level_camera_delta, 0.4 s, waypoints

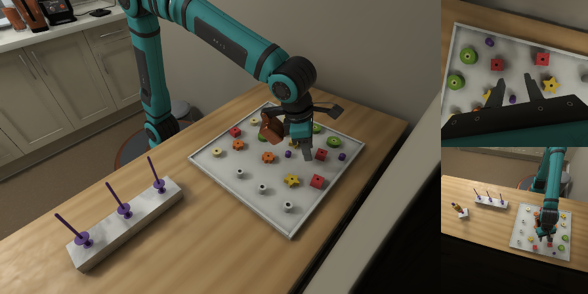R 220 477 461, 33 94 -10, -29 0 -96, 41. Camera 540, -4 70 72, 100 6 0

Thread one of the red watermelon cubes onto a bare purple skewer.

R502500473500445499500
